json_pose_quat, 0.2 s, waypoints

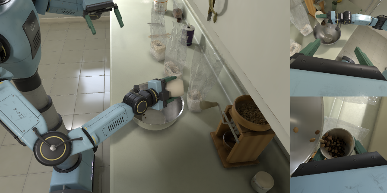R 631 -149 209, 81 55 -21, -7 45 89, 73. L 380 29 397, 32 -70 -65, -91 -42 1, 110. Camera 429 -774 803, 9 70 -71, 99 -12 1
{"right": {"position": [0.631, -0.149, 0.209], "rotation": [0.404, 0.211, 0.750, 0.479], "gripper": 0.073}, "left": {"position": [0.380, 0.029, 0.397], "rotation": [0.230, 0.766, -0.486, 0.352], "gripper": 0.110}}

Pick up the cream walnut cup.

{"right": {"position": [0.630, -0.146, 0.214], "rotation": [0.447, 0.145, 0.743, 0.477], "gripper": 0.059}, "left": {"position": [0.380, 0.030, 0.397]}}
